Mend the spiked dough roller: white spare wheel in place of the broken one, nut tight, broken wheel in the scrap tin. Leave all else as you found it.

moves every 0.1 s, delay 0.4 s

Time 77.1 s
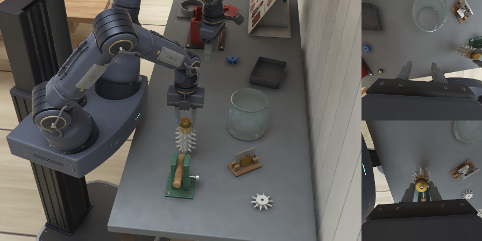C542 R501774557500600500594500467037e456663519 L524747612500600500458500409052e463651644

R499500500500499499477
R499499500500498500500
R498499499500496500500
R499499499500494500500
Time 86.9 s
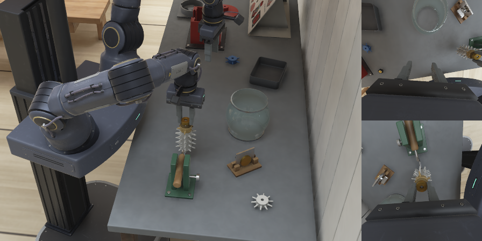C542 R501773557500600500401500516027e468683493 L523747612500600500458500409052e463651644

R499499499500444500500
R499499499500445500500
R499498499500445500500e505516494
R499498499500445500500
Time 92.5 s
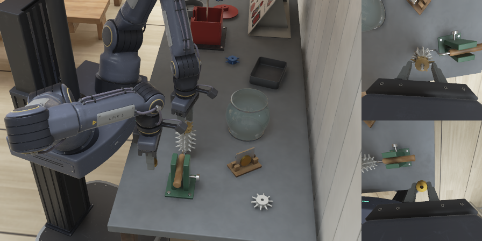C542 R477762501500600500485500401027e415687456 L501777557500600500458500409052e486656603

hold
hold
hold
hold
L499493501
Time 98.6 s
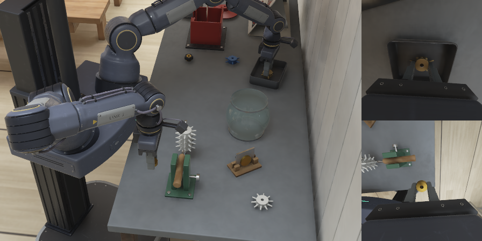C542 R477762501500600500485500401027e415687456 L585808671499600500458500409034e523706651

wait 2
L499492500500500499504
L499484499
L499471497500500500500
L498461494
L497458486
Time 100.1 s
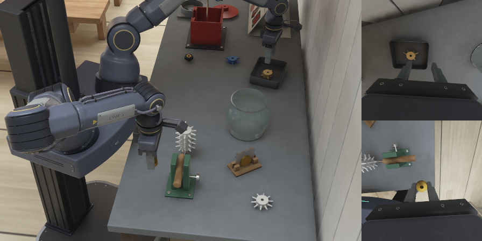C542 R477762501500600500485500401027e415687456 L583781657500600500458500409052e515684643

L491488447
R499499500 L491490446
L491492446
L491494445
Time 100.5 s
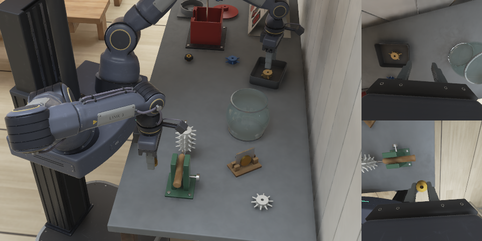C542 R477762501500600500485500401027e415687456 L579772632500600500458500409052e510673632

L491496444
L491499446
L491501446
L491503446
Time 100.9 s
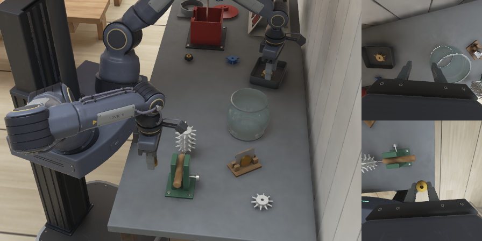C542 R477762501500600500485500401027e415687456 L575768608500600500458500409052e508670622

L491505445
L491507446
L491509446
L491511446
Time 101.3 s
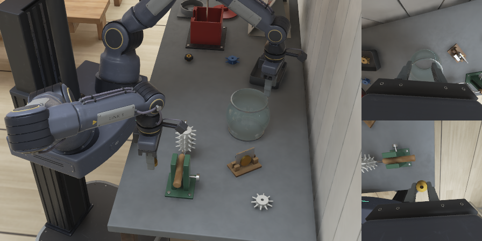C542 R477762501500600500485500401027e415687456 L571768587500600500458500409052e508671614

L492513446
L492514448
L491516447
L491516448
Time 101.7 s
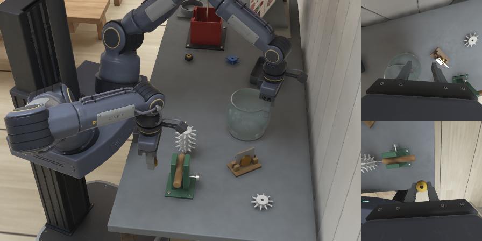C542 R477762501500600500485500401027e415687456 L567772560500600500458500409052e510676597

L492516449
L492518448
L492520450
L492525453
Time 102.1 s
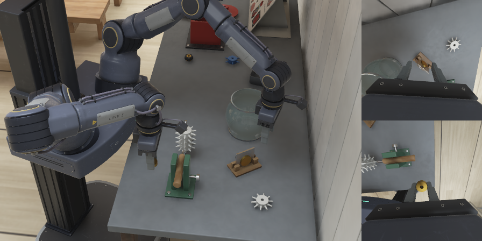C542 R477762501500600500485500401027e415687456 L563778537500600500458500409052e510686582

L493529460
L496529475
L498526489
L500519497
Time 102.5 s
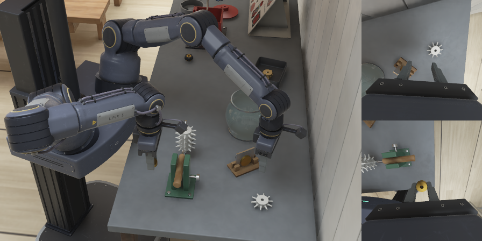C542 R477762501500600500485500401027e415687456 L560787515500600500458500409052e509703567

L500511500
hold
L499500502
hold
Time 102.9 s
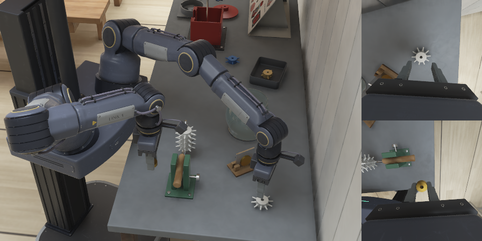C542 R477762501500600500485500401027e415687456 L558799505500600501458500409052e509717561

L499499501
hold
hold
hold
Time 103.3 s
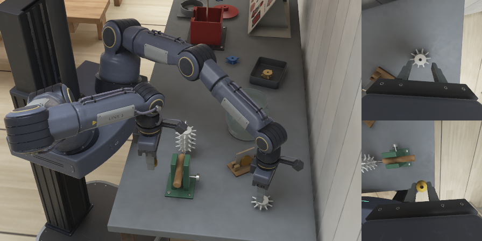C542 R477762501500600500485500401027e415687456 L558801505500600500458500409052e509717561

hold
hold
L500499503
L500499504
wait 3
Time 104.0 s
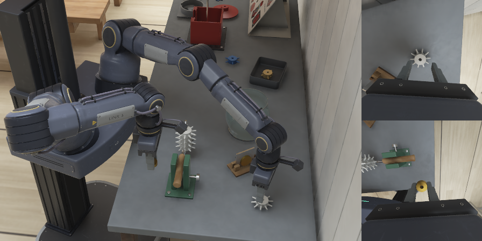C542 R477762501500600500485500401027e415687456 L558801505500600500458500409052e509717561

L500504502
L500509503
L501515503
L501517503
L500516503
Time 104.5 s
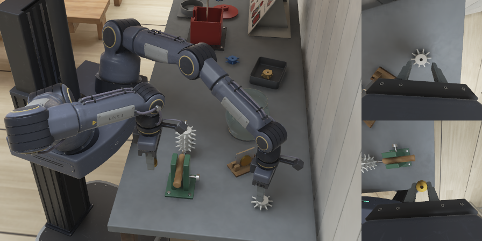C542 R477762501500600500485500401027e415687456 L559801506500600500458500409052e509717562

L500510502
hold
hold
hold
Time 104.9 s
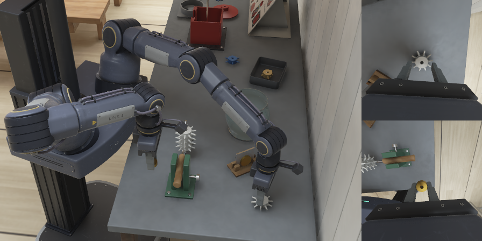C542 R477762501500600500485500401027e415687456 L559808507500600500458500409052e510722561

L499499501500500500468
hold
hold
L499499502
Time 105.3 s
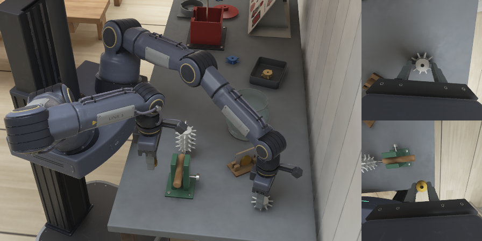C542 R477762501500600500485500401027e415687456 L559810507500600500458500409052e510723561

hold
hold
hold
hold
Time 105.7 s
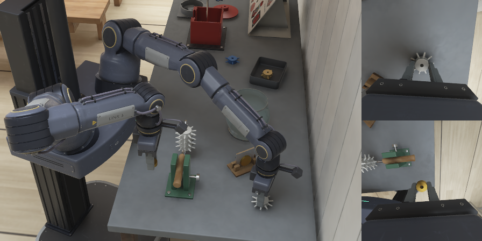C542 R477762501500600500485500401027e415687456 L559810507500600500458500409037e510723561

L499493501
L498485502
L494472506
L488464512
L478462520
L469466526
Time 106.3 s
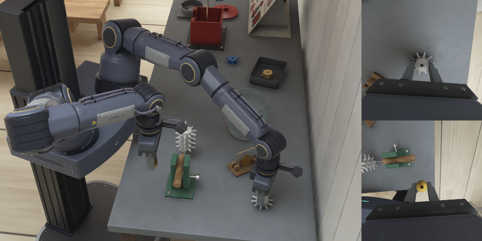C542 R477762501500600500485500401027e415687456 L559807507500600500458500409036e510720561

L464469531
L462472533
L461474534
L461475533
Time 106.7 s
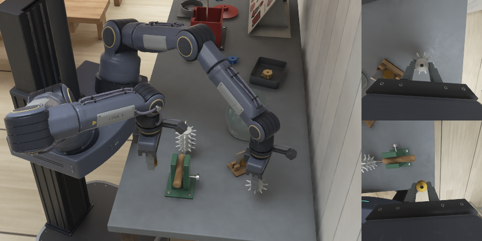C542 R477762501500600500485500401027e415687456 L551792514500600500458500409036e506696568

L461475533
L461475534
L462475534
L462475533
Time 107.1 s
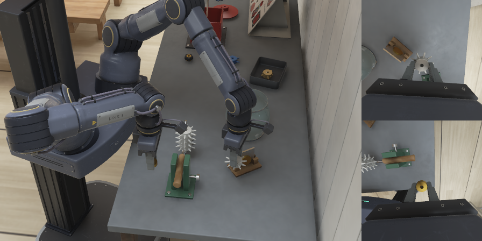C542 R477762501500600500485500401027e415687456 L535781528500600500458500409036e498675579

L461475533
L461476533
L465480531
L470486527
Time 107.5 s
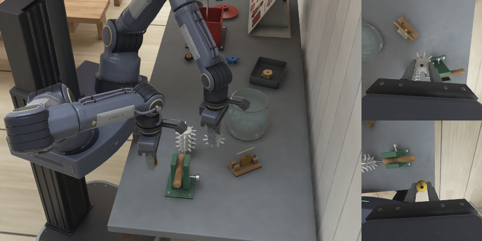C542 R477762501500600500485500401027e415687456 L519771542500600500458500409036e487660592

L480497518
L489506510
L496509504
L499508502
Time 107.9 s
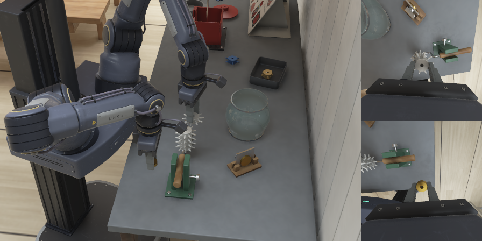C542 R477762501500600500485500401027e415687456 L504762555500600500458500409036e476652607

L499504501
hold
hold
hold
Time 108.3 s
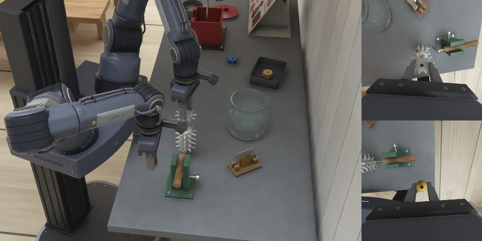C542 R477762501500600500485500401027e415687456 L501765557500600500458500409036e476652607

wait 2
L500500501
hold
L500501501
L500503501
L499505501
L499505501
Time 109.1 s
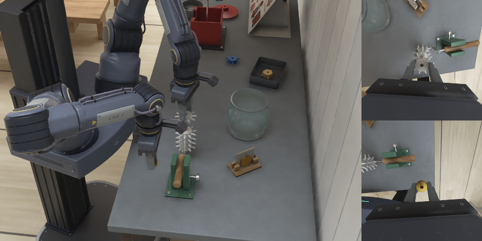C542 R477762501500600500485500401027e415687456 L501766557500600500458500409036e476652607

L499505501
L500505501
L500505501
L499505501
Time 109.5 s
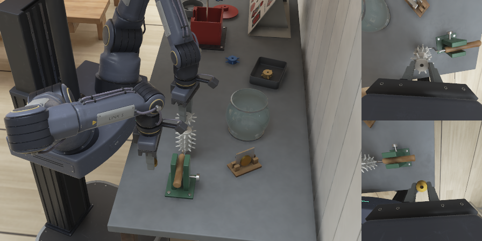C542 R477762501500600500485500401027e415687456 L501768557500600500458500409036e477652605

L499505501
L499505501
L500505501
L500505501
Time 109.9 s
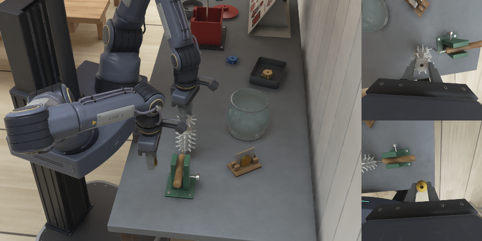C542 R477762501500600500485500401027e415687456 L501770557500600500458500409036e478653604

L499505501
L499505501
L499508501
L499510501
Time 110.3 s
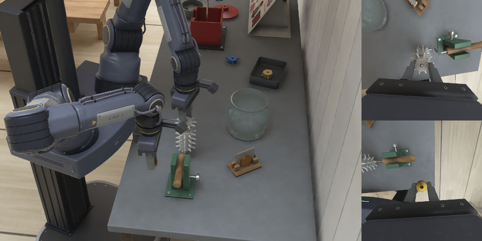C542 R477762501500600500485500401027e415687456 L501772557500600500458500409036e479653602

L500498501
hold
hold
hold
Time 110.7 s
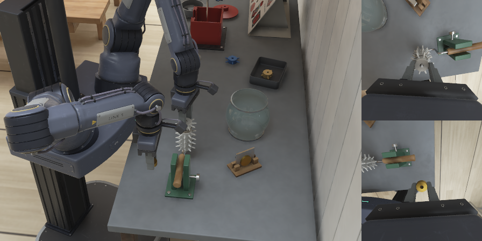C542 R477763501500600500485500401027e415687456 L501775557500600500458500409036e480654600

hold
hold
hold
L499501501
L499503501
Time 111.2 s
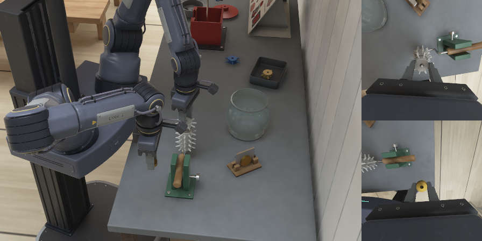C542 R477762501500600500485500401027e415687456 L501773557500600500458500409036e479654602

L499505501
L499505501
L499504501
L499504502
L499504501499500500500
L499504501
